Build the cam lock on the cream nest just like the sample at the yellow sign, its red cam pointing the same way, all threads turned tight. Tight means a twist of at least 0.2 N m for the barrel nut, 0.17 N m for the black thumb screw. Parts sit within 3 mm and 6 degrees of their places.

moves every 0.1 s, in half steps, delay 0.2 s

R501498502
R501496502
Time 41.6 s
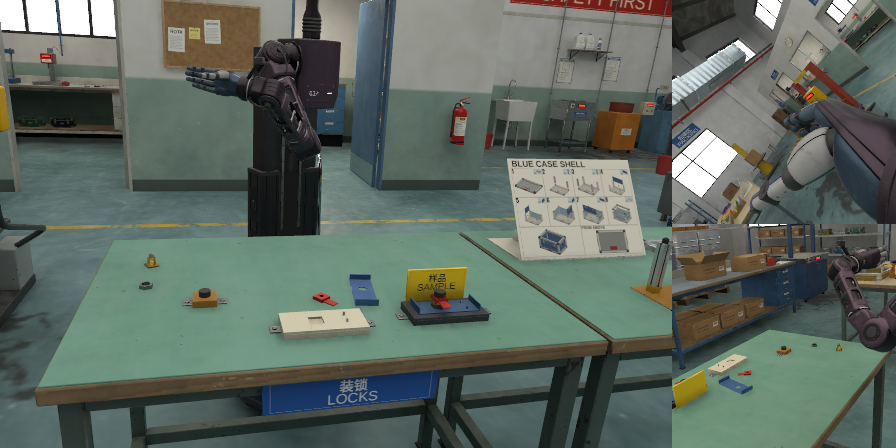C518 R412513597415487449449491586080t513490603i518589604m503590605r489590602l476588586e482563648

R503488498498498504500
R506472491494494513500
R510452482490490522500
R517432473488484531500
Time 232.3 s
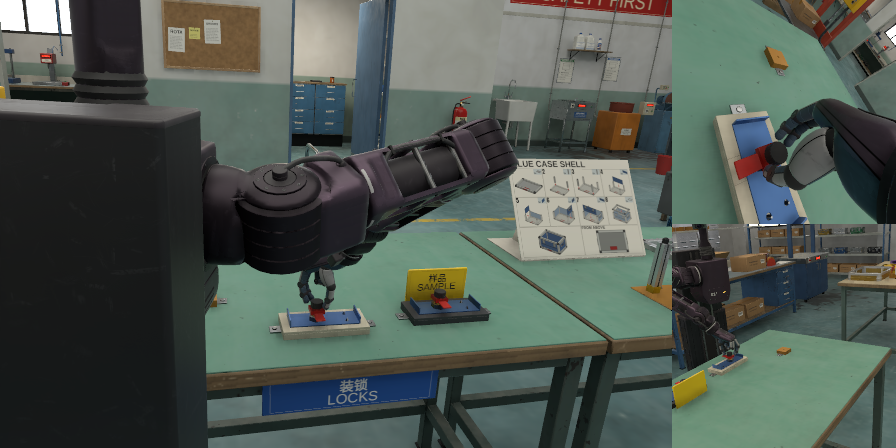C518 R498613479501600500419500558031t513518604i520561605m505561605r491534555l482533550e552534423

R499498498499390503500
R496498500501380502500e449528566
R496500500500376500500e434510576
R496498500500378500500e423494580
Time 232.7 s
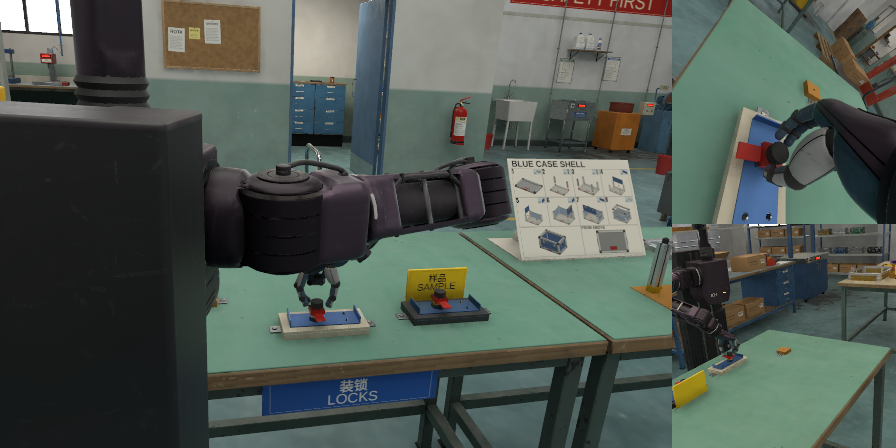C518 R499613479500600500400500499031t513518604i520561605m505561605r491534555l482533550e548546429

R496500498499388498500e415472580
R496500498501398497500
R500496500502420496500e404426566
R503496501502452496500e431440540
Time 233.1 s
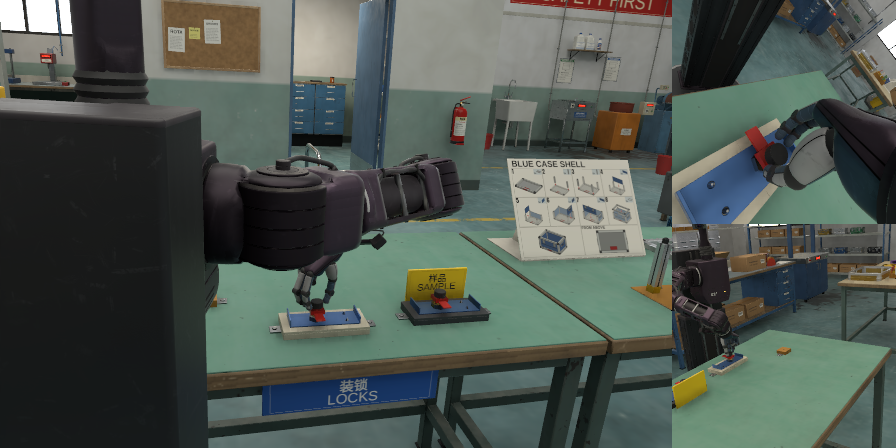C518 R498613479499600500429499429031t513518604i520561605m505561605r491534555l482533550e532542444

hold
hold
hold
hold
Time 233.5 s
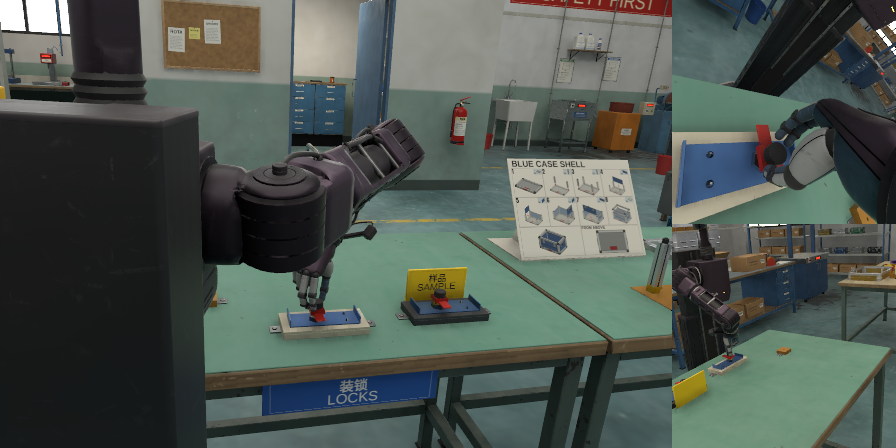C518 R498613479499600501453500412031t513518604i520561605m505561605r491534555l482533550e524534448

hold
R497498499499504498500t500509500i500491500m500492500
R497498499499506498500t500503500i499499500m500500501
R497498499499508498500t500508498i499496499m500497499r500500499l500500499e509506495
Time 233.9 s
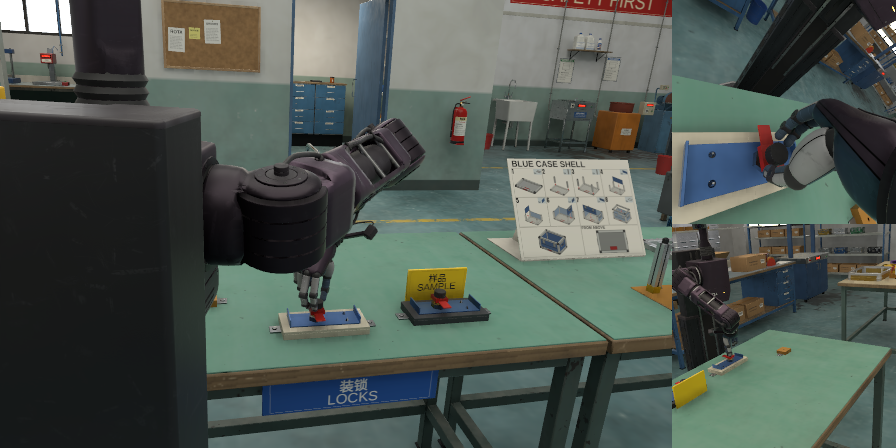C518 R498613479500600501453500412031t513518604i520561605m505561605r491534555l482533550e524534449

R498500497500512500500t500498500i500495500m500496500r500500501l500500501e516510492
R498500497500522500500i500496500m500496500
R498500497500538500500i500502501m500497501r500500501l500500501e537516480
R497500499502570499500t500503500i499499500m500500499e567524457
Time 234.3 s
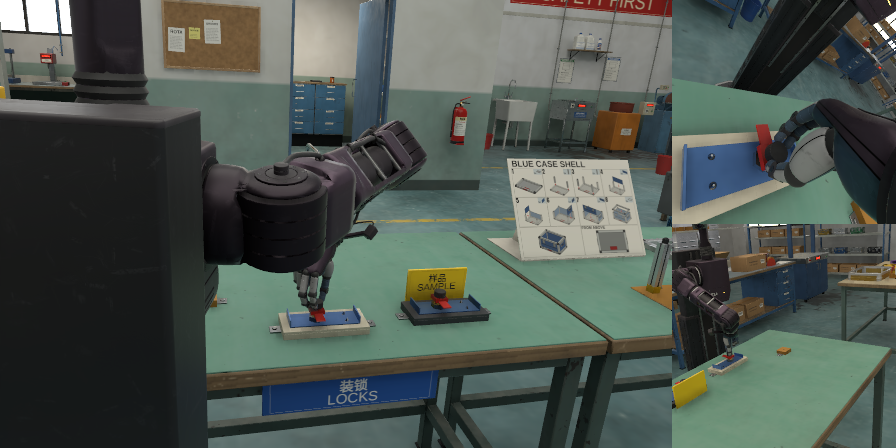C518 R498613479500600500445500417021t513521604i520555605m505555605r491534556l482533550e526535447

R499502498500600500500t501511498i499495499m500497499r500500498l500500498e594538431
R502500499503618501500t501517495i499490497m500494497l501500498e598532419
R501498497503622501500t502517495i499491497m499493498r500500497l501500498e589520412
R499498498503624501500m499493497l501500498
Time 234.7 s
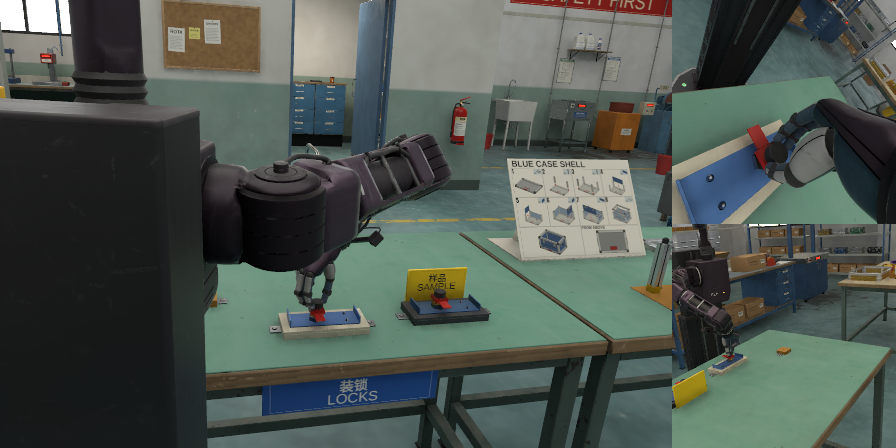C518 R498614479501600500408501460019t511523604i520554605m506555604r491534554l482533549e541541437

R497498499501620502500t504515496m499492497r500500498l501500498
R497498499501592502500r500500498l500500498
R497498499501564502500r500500498l500500498
R497498499501546502500e500462496
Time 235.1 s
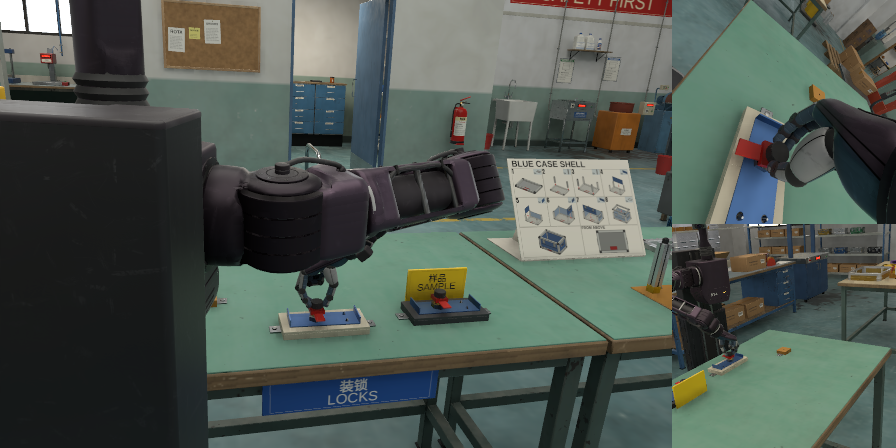C518 R498614479501600500404501529018t512524604i520554605m505554604r491534552l483533547e551538425

R496498498501540502500r500500498l500500498
R496498498502538499500e484448512
R498498497500538500500e488462507
R498498497500540500500r500501498l500501499e496482500
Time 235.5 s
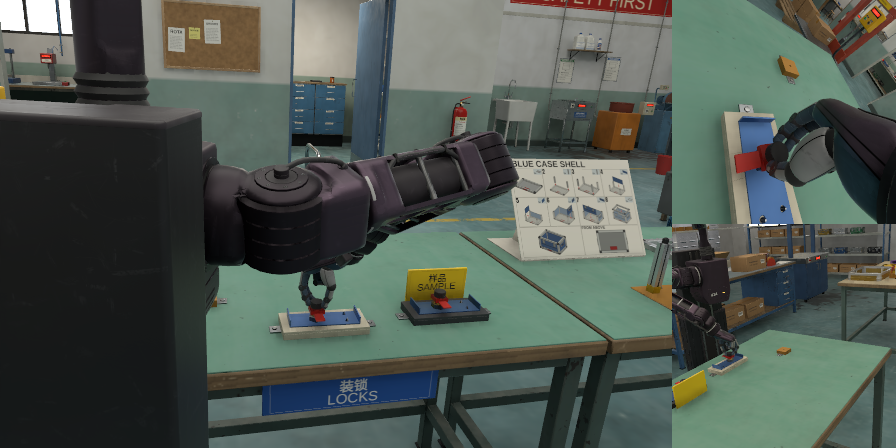C518 R498614479500600500418500557018t512523604i520554605m505554604r492533550l482533545e550530425

R495498496498540501500
R496498498500542500500
R497498499500542500500
R497498499502544499500
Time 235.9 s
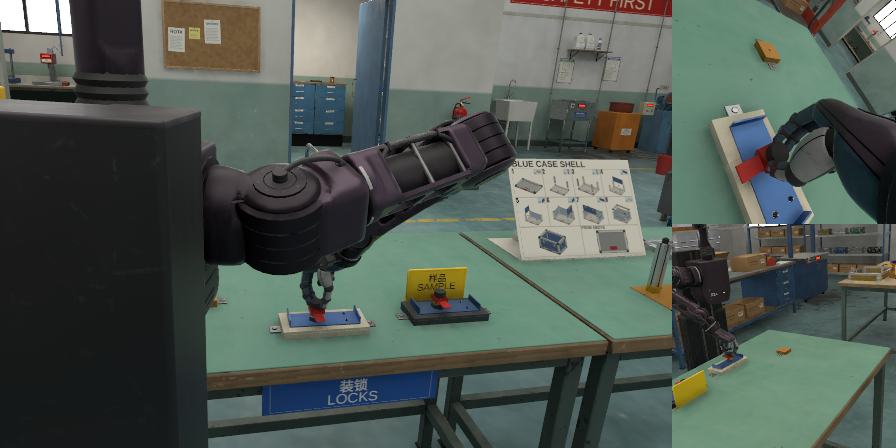C518 R498614479500600499435501576018t511523604i520554605m504554604r492534548l482534544e552531423

R497498499502546499500t505516495m500494498r500501499l500501499
R497500499500570500500e499534506
R497500499500598500500
R497498499502620499500
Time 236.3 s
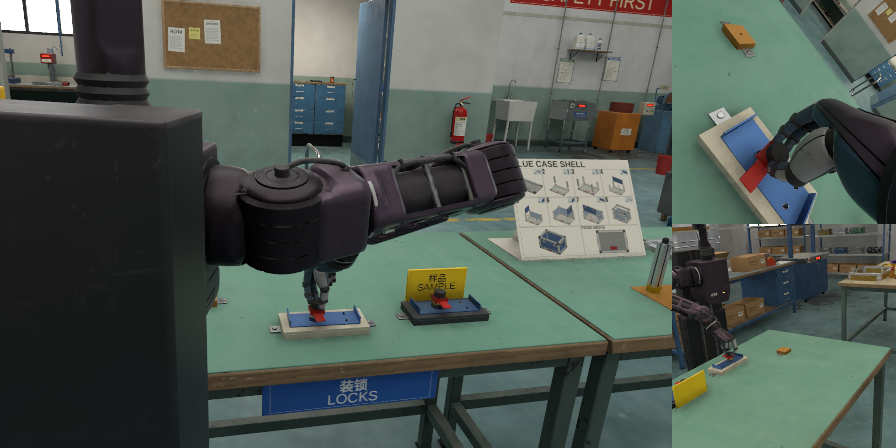C518 R498614479500600500460500592018t511523604i520554605m504554604r492535548l482534543e554539421

R497498499502624499500e448518572
R494500499500626500500
R494500499499624498500
R497498499499624498500e358394606
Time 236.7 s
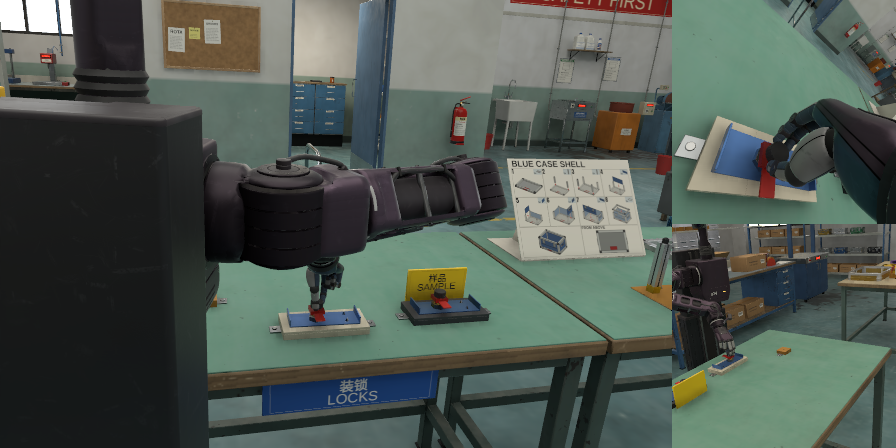C518 R498614479499600500534500594018t512524604i520554605m504554605r492535547l481535543e545542433

R500496500500626496500t505514496i499490497m501491497r500501500e356398586
R500498500498626497500e374438558
R500498500499622498500e391458541
R498498501499584498500
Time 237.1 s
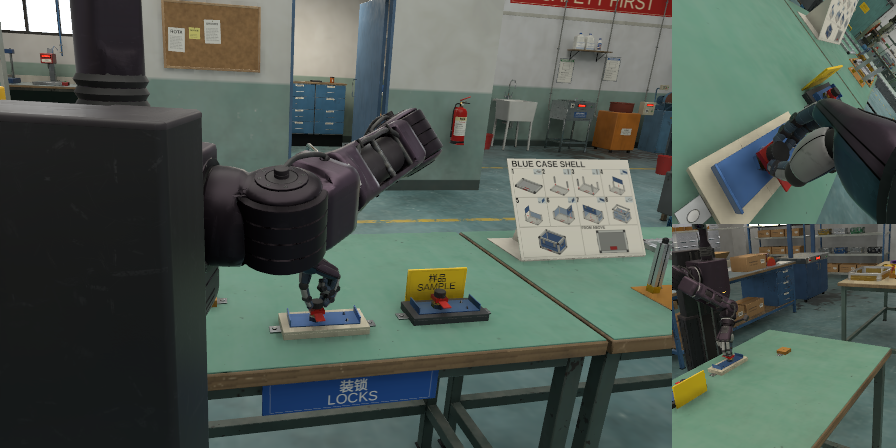C518 R498614479500600500592500539018t512524604i520555605m505555605r492536547l482535543e520525449

R497498499499540498500e467494511
hold
hold
hold
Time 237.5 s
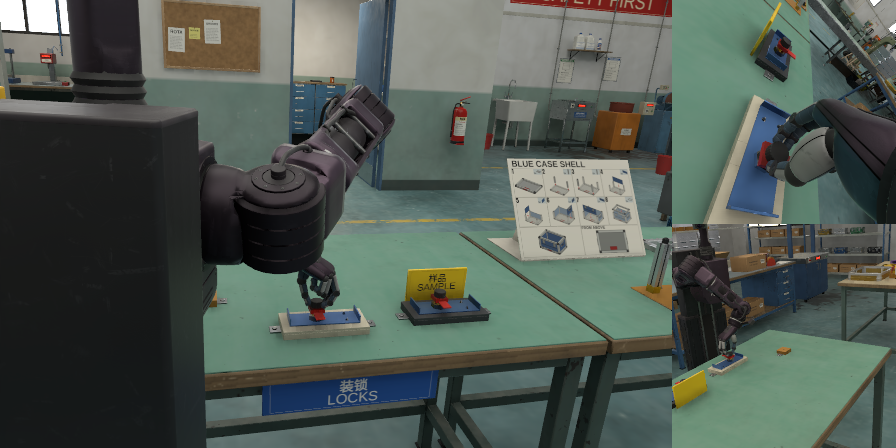C518 R498613479500600500600500493018t513523604i520554605m506554604r492536547l482535543e511522452

R497498499500496500500t502509498i499495499m499496499
R497496499500490500500t500501500i500499500m500499500
R497496499500476500500t500498500i500502500m500502500
R499498498500460500500t500496500i500504500m501504500
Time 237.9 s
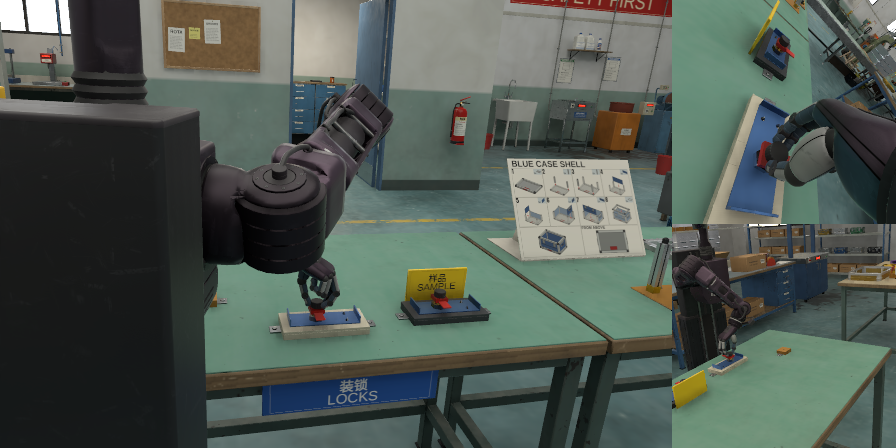C518 R498613479500600500600500494018t513523604i520554605m505554605r492536547l482535543e511522451

R499498498499428498500t500495500i500506500m500507500r500500501l500500501
R499498498499400498500m500507500l500499503e543484478
R496498498500382500500m500504500r500498505e571494466
R498500497498378501500m500501500r500499503l501499504e602512452
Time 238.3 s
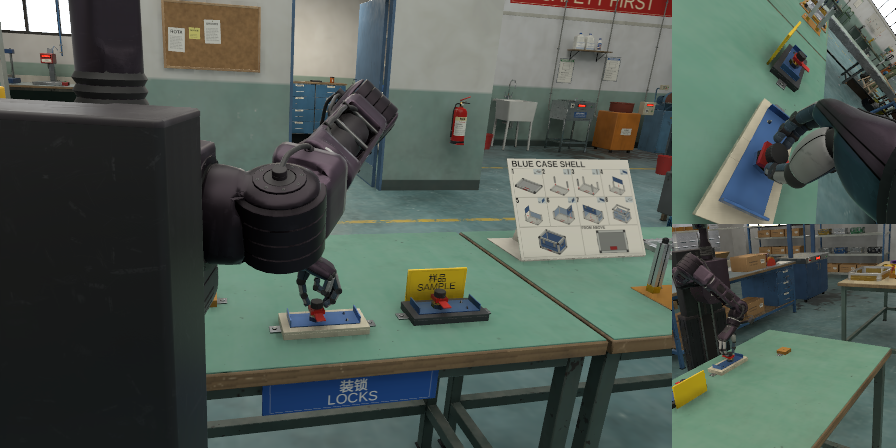C518 R498613480501600500596499529028t513518604i520559605m506559605r492536548l481535543e515519449

R498500497498376501500r500497504e616524436
R499500498500376500500r500498503l500500502e616532425
R499500498501376502500l500500501
R499498498501380502500l500500501
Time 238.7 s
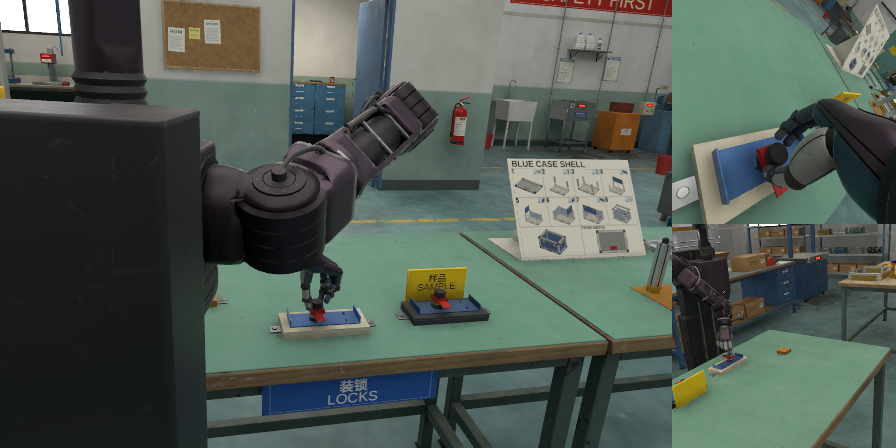C518 R498613479501600499545501589032t513517604i520561605m506562605r492533552l482533547e535523439

R499498498501396502500r500501502l501499502
R499498498500412500500r500501501
R499500498500422500500l500500501
R500498500501434502500r500501501
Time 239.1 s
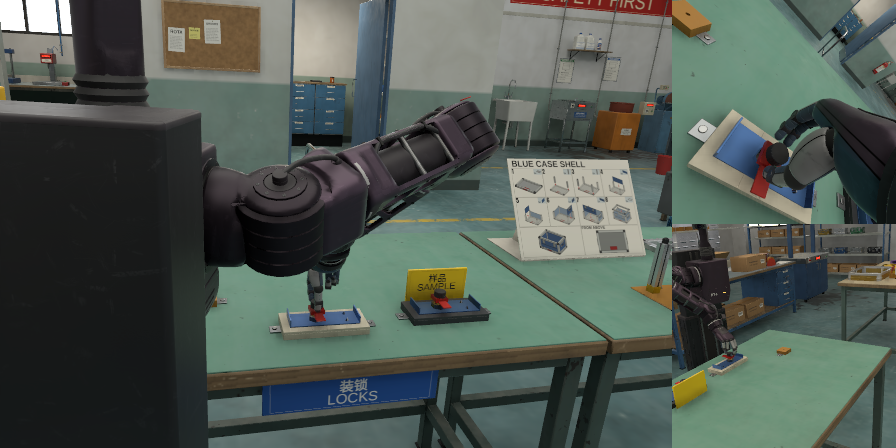C518 R498613479501600500472501596032t513517604i520561605m506562605r492533555l482533549e548526427

R500498500501446502500
R501498502500456500500
R499500503500458500500e504516500
R497500502500458500500
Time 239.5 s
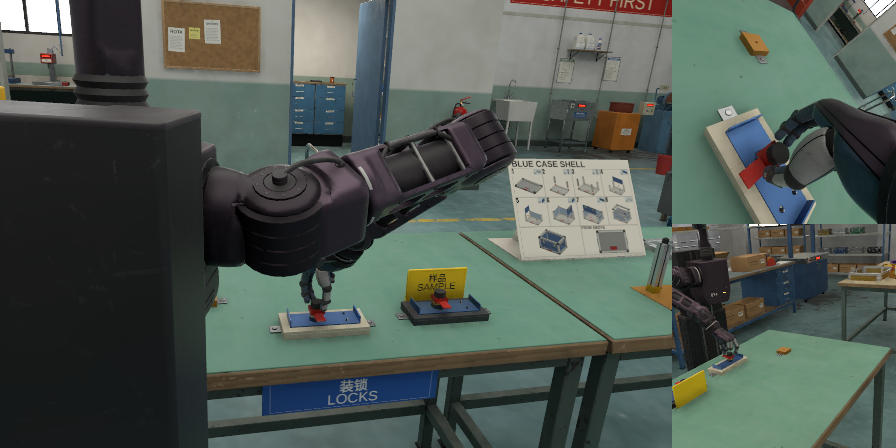C518 R498613479501600500435501576032t513517604i520561605m506562605r492534556l482533550e550527425

R496500498500454500500
R498500497500436500500e520578483
R498498497500416500500
R499498498498396501500
